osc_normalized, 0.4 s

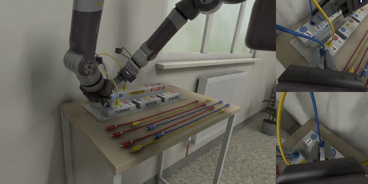R 634 140 79, 46 52 -72, 76 -65 2, 18. L 535 216 54, 38 -56 -73, -82 -57 0, 18. Base. Camera 10 507 284, 73 -62 -30, -63 -78 6

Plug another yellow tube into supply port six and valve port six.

[-0.153, -0.168, 0.230, -0.057, 0.000, 0.013, 0.61, -0.140, 0.192, 0.261, 0.063, 0.016, 0.040, 0.61, 0.000, 0.000, 0.000]
